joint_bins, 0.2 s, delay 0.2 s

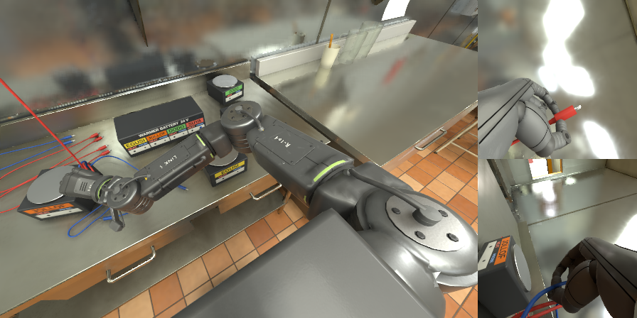R joints 80 5 -105 96 -14 -52 72, 528 203 156, 74 26 -61, 24 75 61, 0, tips 14 34 90, 16 42 91, 5 37 53, -8 35 48, -18 35 43. L joints 132 17 -51 47 56 -38 117, 536 108 932, 38 -81 46, -84 -50 -19, 2, tips 16 -28 90, 16 -48 91, 5 -38 53, -8 -36 47, -18 -35 43. Torso joints 789. Base. Head -30 51. Camera 120 -37 553, 54 -32 -78, -51 -86 0

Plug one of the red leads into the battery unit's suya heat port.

118 126 126 119 116 131 133 1 128 128 128 128 128 128 128 128 128 128 128 128 128 128 128 128 128 128 128 128 128 128 0 128 128 128 128 128 128 128 128 128 128 128 128 128 128 128 128 128 128 128 128 128
